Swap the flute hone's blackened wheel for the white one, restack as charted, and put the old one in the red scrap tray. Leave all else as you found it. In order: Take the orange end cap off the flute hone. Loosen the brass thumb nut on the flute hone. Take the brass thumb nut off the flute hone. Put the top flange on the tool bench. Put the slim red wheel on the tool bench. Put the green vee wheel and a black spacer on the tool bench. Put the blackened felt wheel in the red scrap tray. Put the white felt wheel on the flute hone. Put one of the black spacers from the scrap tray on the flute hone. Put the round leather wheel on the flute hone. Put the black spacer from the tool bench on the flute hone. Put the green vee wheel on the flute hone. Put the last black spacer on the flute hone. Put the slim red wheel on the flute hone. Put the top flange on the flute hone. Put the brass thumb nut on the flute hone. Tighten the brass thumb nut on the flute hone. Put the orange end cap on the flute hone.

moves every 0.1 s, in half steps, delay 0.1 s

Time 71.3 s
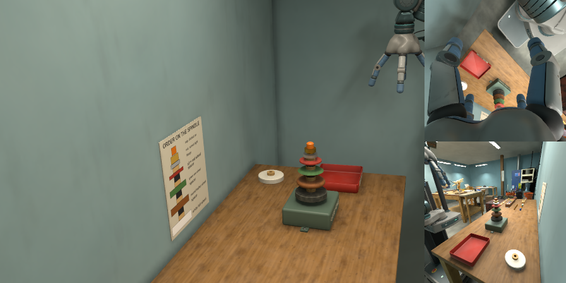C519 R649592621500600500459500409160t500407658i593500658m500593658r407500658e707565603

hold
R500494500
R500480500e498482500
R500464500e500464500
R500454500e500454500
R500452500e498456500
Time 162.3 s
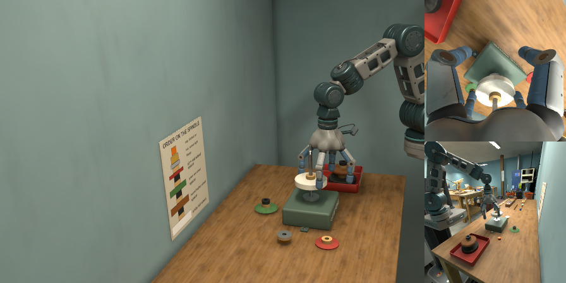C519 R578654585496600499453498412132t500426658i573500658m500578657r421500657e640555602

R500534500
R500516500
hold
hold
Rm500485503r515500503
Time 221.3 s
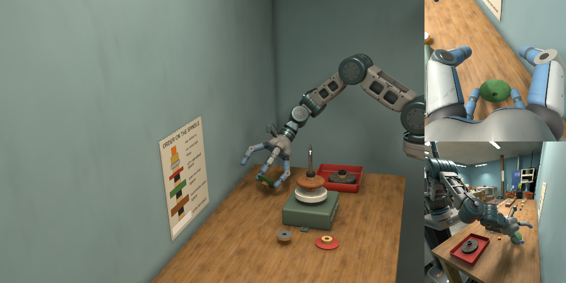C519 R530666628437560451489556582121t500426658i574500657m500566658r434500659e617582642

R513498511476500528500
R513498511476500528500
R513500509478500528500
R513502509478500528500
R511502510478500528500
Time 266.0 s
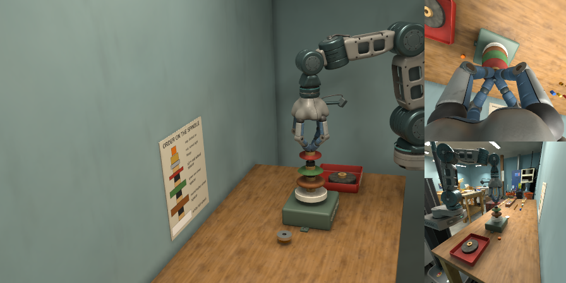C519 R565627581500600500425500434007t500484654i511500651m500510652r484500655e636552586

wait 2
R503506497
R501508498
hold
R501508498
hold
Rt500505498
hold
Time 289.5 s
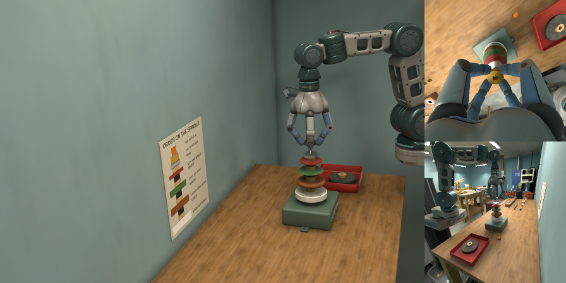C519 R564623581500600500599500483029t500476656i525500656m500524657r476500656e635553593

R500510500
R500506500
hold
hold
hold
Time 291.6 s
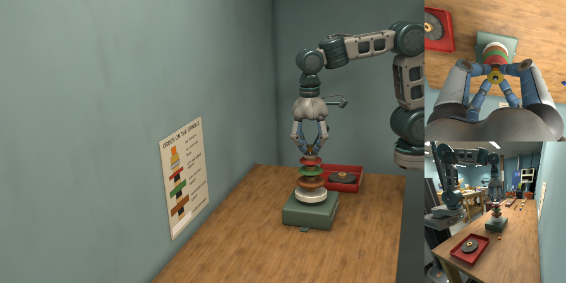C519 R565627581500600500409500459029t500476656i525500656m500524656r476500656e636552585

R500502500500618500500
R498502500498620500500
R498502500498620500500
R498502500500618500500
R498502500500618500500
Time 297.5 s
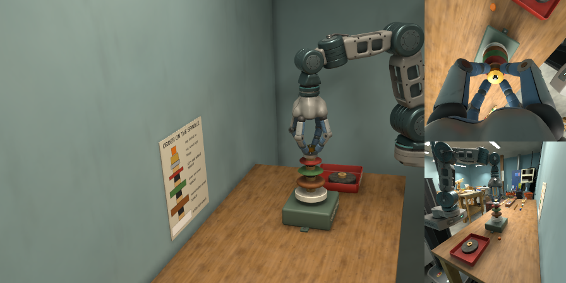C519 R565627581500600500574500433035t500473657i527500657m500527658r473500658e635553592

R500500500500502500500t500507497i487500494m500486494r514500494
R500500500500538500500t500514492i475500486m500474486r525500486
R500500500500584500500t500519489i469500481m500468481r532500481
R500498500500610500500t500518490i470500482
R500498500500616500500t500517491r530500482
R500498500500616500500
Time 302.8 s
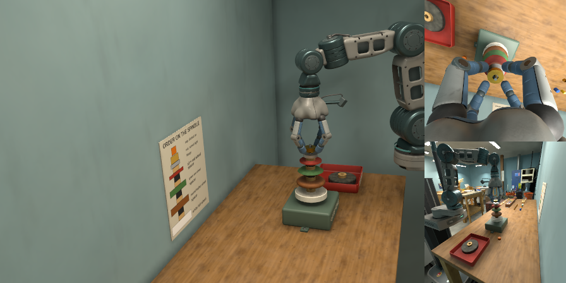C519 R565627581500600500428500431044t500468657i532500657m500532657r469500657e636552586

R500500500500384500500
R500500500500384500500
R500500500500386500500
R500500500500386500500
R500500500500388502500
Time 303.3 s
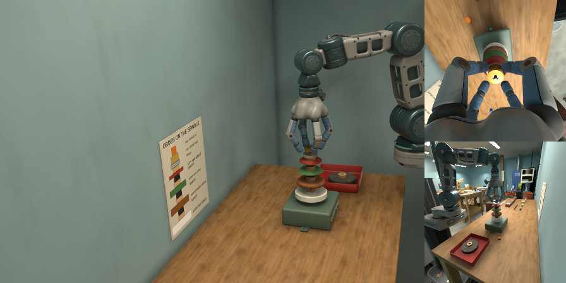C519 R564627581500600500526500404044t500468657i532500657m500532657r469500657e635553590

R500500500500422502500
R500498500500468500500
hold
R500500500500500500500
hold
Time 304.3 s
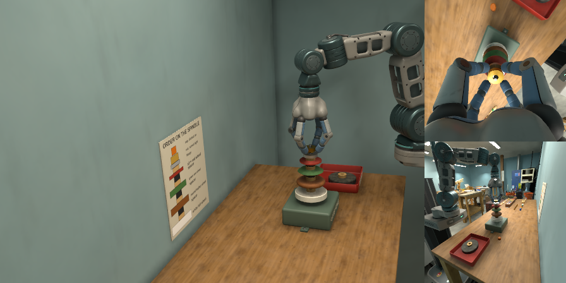C519 R564627581500600500574500433038t500472657i529500657m500529657r472500657e635553592

Ri497500500m500496500r504500500
R500500500500502500500t500503500i497500500m500501500
R500500500500538500500t500499500i497500501m500501500r499500500
R500500500500584500500t500506498i492500497m500490496r509500496
R502500500500610500500t500514493i480500490m500477489r522500489
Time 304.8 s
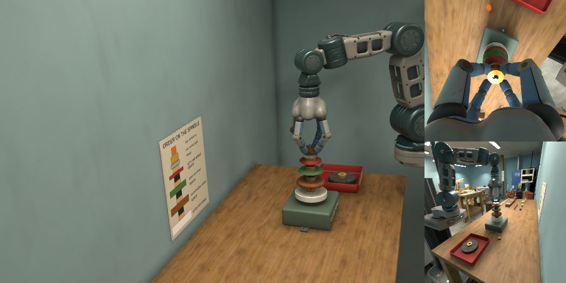C519 R564627581500600500566500425034t500474657i527500657m500528658r474500658e635553592

R500500500500616500500t500521489i470500482m500467482r532500482
R500500500500616500500i470500482r532500482
R500498500500616500500i471500483r531500482
R500498500500616500500
R500498500500616500500
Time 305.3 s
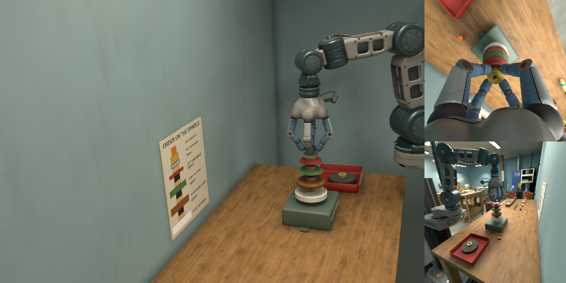C519 R565627581500600500458500409029t500476656i525500657m500525657r476500657e636552588

R500498500500616500500
R500498500500618500500
R500498500500618500500
R498498500500616500500
R498498500500616500500
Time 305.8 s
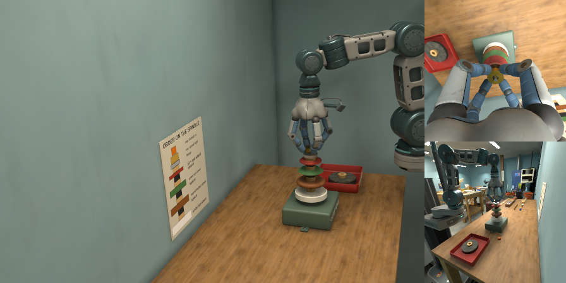C519 R565627581500600500400500494029t500476656i525500657m500525657r476500657e636552583

R498498500500616500500
R498498500500616500500
R498498500500616502500
R498498500500616502500
R498498500499616502500
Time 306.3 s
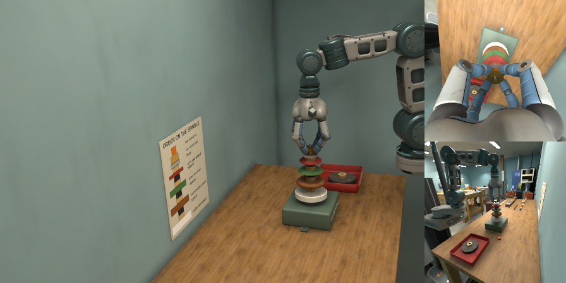C519 R565627581500600500447500585029t500476656i525500656m500525657r476500657e636552577

R499498502498616500500
R499498502500616500500
R499498502500616500500
R499498502500616502500
R499498502500616502500
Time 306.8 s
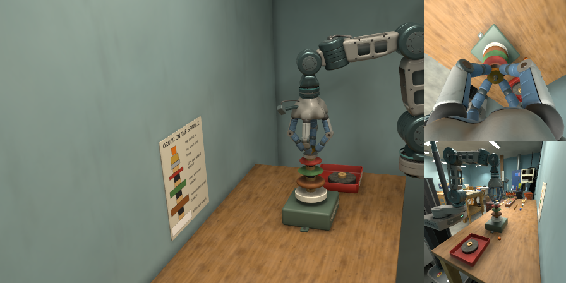C519 R565627581500600500549500587029t500476656i525500656m500525657r476500657e635552572

R500498502500614500500
R500498502500578500500
R500498502500532500500
Rt500518492i472499484m500471484r529499484
Rt500518491r529499483
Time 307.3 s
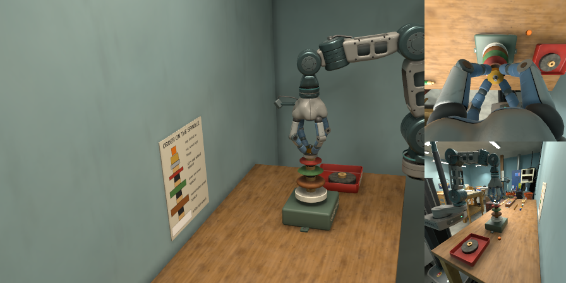C519 R565627581500600500593500537029t500476656i525500656m500525657r476500657e635552568

Rt500516493i474499486m500473486r527499486
Rt500507497i489500495m500488495r512500495
Rt500499500i501500500m500501500r499500500
Rt500497500i503500500m500503500r497500500
R500498502500496500500t500496500i505500500m500505500r496500500
R500500502500462500500
R500500500500416500500i502500500
R500500500500390500500t500499500i501500500r498500500
R500500500500384500500t500498500i501500500m500501500r497500500
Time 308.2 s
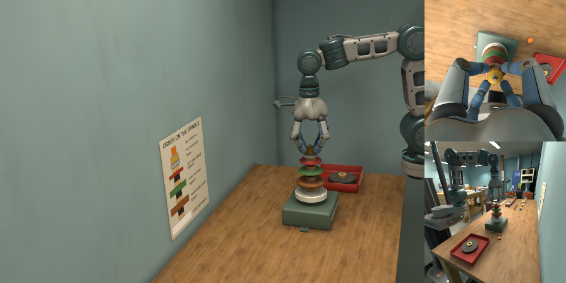C519 R564627581500600500578500563040t500471657i530500657m500530657r471500657e635552570

R500500500500384500500t500497500i502500500m500501500
R500500500500384500500t500498501i502500501m500501500
R500500500500384500500t500498501m500501500
R500500500500384500500
R500500500500384500500
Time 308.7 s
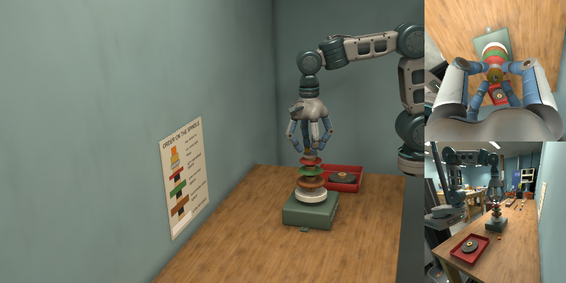C519 R564627581500600500492500600043t500469657i531500657m500531657r469500657e636552575

R500500502500384500500
R500500502500384500500
R500500500500384500500
R500500500500384500500
R500500500500384500500
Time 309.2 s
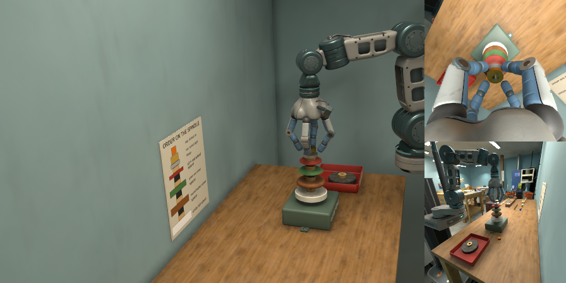C519 R565627581500600500405500530045t500468658i532500658m500532657r468500657e636552580

R500500500500384500500
R500500500500386500500
R500500500500386500500
R500500500500384500500
R500500500502384500500
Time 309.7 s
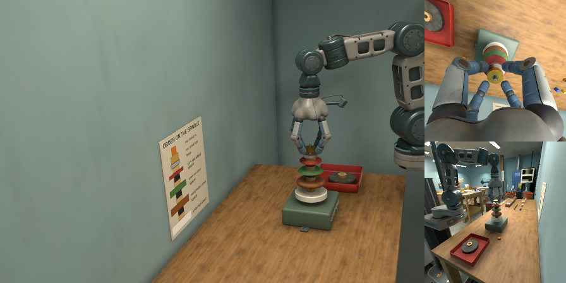C519 R565627581500600500428500431045t500468658i532500658m500532657r468500657e636552586

R500500500502384500500
R500500500500384500500
R500500500500384500500
R500498500500384500500
R502498500500388500500
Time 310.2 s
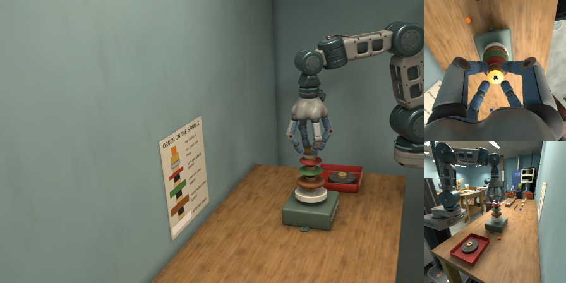C519 R564627581500600500527500404045t500468658i532500658m500532657r468500657e635553590

R502500501500422500500
R500500500500468500500
hold
hold
R500500502t500504500i496500500m500497500r503500500
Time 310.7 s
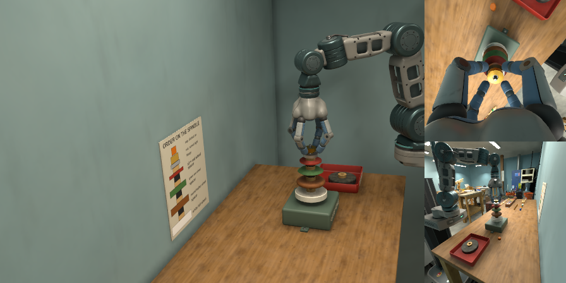C519 R565627581500600500574500433045t500468658i532500658m500532657r468500657e635553592

Rt500505500i494500500m500495500r505500500
Rt500505500
Rt500505500i494500500m500495500r505500500
Rt500502500i499500500m500498500r502500500
R500500500500508500500t500505498i491500496m500492497r508500497
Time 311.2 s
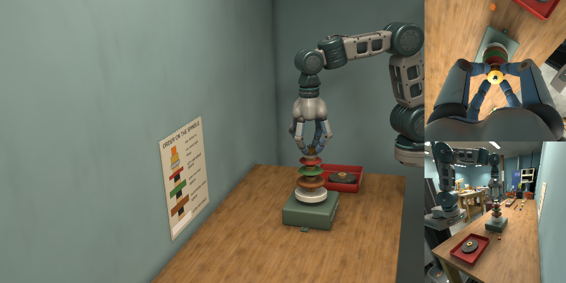C519 R565627581500600500574500433035t500473658i527500658m500527657r473500657e635553592

R500500500500548500500t500512494i480500490m500480491r519500491
R500500500500590500500t500520489i469500482m500470483r530500483
R500498500500612500500i469500482m500470482r530500482
R500498500500616500500
R500498500500616500500r529500483
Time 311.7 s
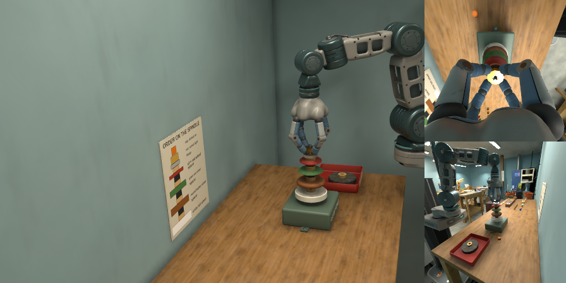C519 R565628581500600500527500404029t500476656i524500657m500525657r476500656e635553590

R500498500500616500500
R500498500500616500500
R500498500500616500500
R498498500500616500500
R498498500500616500500
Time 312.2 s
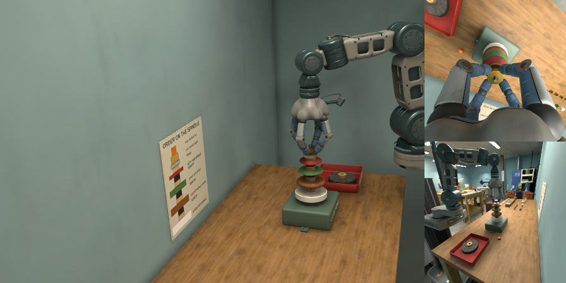C519 R565628581500600500428500430029t500476656i524500657m500525656r476500656e636552586

R498498500500616500500
R498498500500616500500
R498498500500616500500
R498498500500616500500
R498498500500616500500
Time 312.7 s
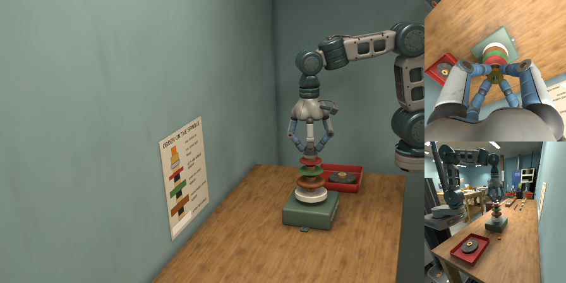C519 R565628581500600500402500519029t500476656i524500657m500525656r476500656e636552581

R499498502500618502500
R500498502500618502500
R500498502500616500500
R499498502500616500500
R500498502500616500500
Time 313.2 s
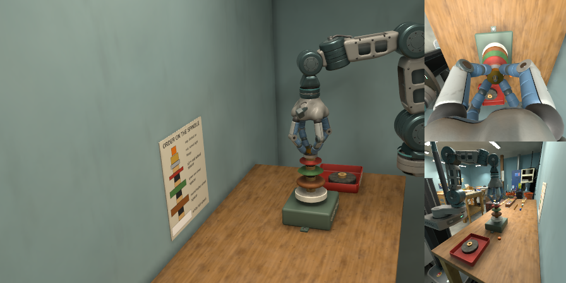C519 R565628581500600500471500596029t500476656i524500657m500525656r476500656e636552575

R500498502500616500500
R500498502500616500500
R500498502500616500500
R500498502500608500500
R500498502500568500500
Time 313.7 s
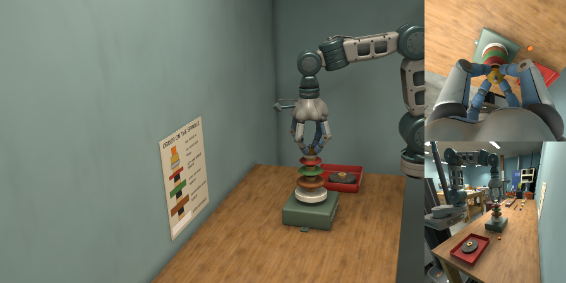C519 R565628581500600500570500571029t500476656i524500657m500525656r476500656e635552569

R500498502500526500500
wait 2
Rt500514494i477500488m500477488r523500488
Rt500505498i492500497m500492497r508500497
Rt500499500i501500500m500501500r499500500
R500498500500490500500t500497500i503500500m500503500r497500500
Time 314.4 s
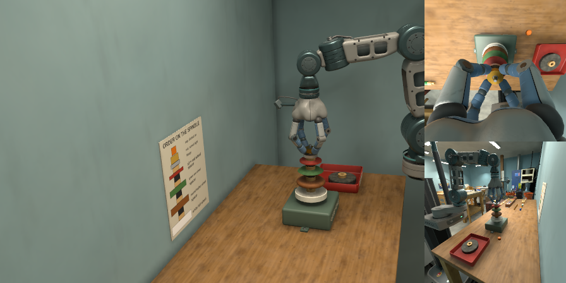C519 R564628581500600500593500537031t500476656i525500657m500525657r475500657e635552568

R500498500500452500500t500496500i504500500m500504500r496500500
R500498500500410500500
R502500500500388500500
R502502500500384500500t500498500i503500500m500502500
R500500500500384500500t500498500i503500500r498500500
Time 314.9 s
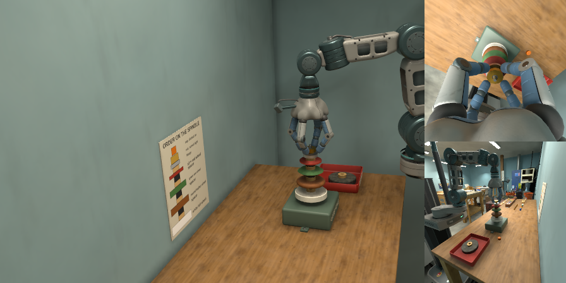C519 R565627581500600500560500580039t500471657i528500657m500529657r471500657e635552570

R499500502500384500500m500502500
R500500502500384500500t500498501
R500500500500384500500
R500500500500384500500
R500500500500384500500i501500500
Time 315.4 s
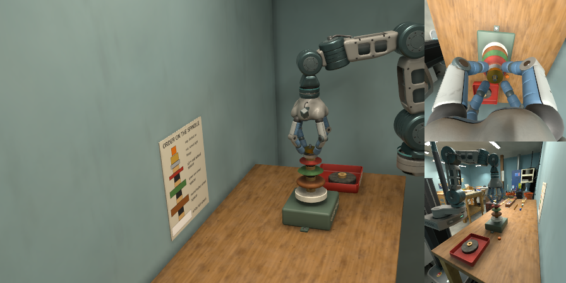C519 R565628581500600500458500591044t500468657i531500657m500531657r469500657e636552576

R500500500500384500500
R500500500500384500500
R500500500500384498500
R500500500500384498500
R500498500500384500500
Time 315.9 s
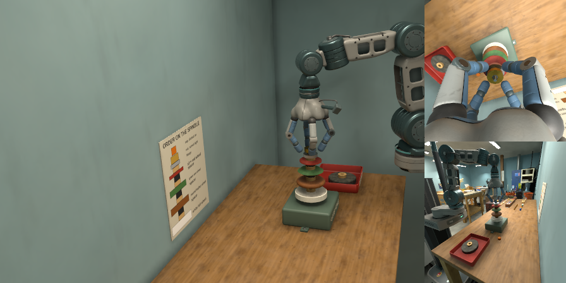C519 R565628581500600500400500495044t500468658i532500657m500532657r469500657e636552582

R500498502500384500500
R500500502500384500500
R500502500500384500500
R500500500500384500500
R500498500500384500500
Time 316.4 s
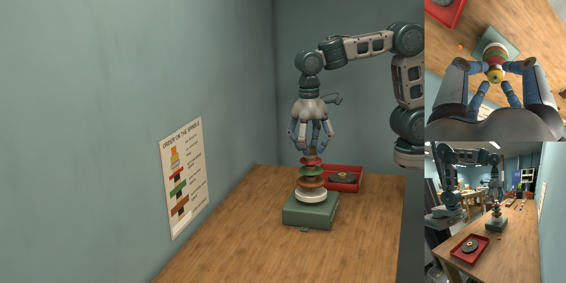C519 R565628581500600500458500409044t500468658i532500657m500532657r469500657e636552587

R500500500500386500500
R500500500500386500500
R500500500500384500500
R502500500500392500500
R502500500500432500500
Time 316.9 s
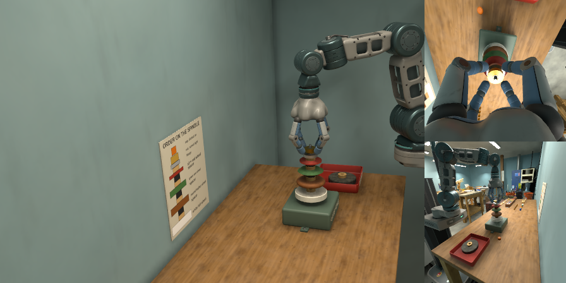C519 R565628581501600500559500419044t500468658i532500657m500532657r469500657e635553591

R500500500500474502500
hold
hold
Rt500505500i496500500m500496500r504500500
hold
